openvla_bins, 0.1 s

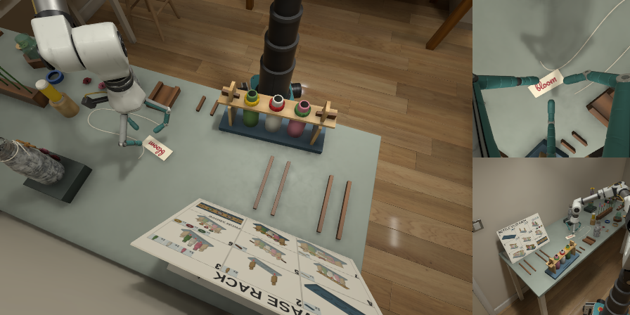R -265 -57 704, -4 53 85, 16 -83 53, 52, tips 0 -33 174, 28 16 174, -28 16 174. Base. Camera 656, -2 -41 -91

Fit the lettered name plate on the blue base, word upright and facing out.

128 130 133 134 130 125 77 128 128 128 128 128 128 128 128 128 128 128 128
